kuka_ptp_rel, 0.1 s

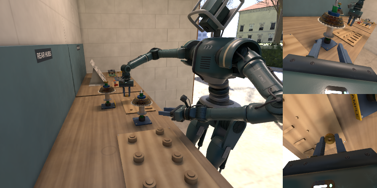R joints 88 56 -106 81 91 -71 -50, 508 -371 57, 1 0 -100, 96 -26 1, 29. L joints 32 65 -81 126 -78 -20 -55, 379 93 95, 63 -76 -16, -77 -64 0, 48. Torso joints 465. Base. Camera 682 866 453, -22 -93 -30, -97 24 -2

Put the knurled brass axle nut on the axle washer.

R: PTP_REL {A1 1.35, A2 0.03, A3 0.83, A4 1.82, A5 0.03, A6 -1.91, A7 -0.16}
R: GRIP(0.4)
L: PTP_REL {A1 -0.01, A2 0.01, A3 0.02, A4 -0.02, A5 -0.10, A6 0.01, A7 0.12}
